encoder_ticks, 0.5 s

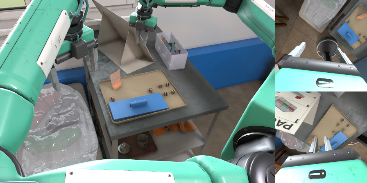R joints 101 32 -97 82 -81 89 -61, 680 -171 1023, 2 1 -100, -94 -35 -2, 22. L joints 114 51 -91 104 -71 104 -125, 539 267 1159, 0 0 -100, 0 -100 0, 110. Torso joints 604. Base. Camera 127 510 1530, 46 -57 -68, -75 -66 5
3200,2407,943,2977,1123,3059,1357,22,3349,2629,1018,3229,1246,3232,626,110,604,0,0,2048

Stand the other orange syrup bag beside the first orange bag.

3137,2242,912,2832,1112,3002,1513,22,3349,2630,1019,3229,1246,3232,627,110,604,0,0,2048
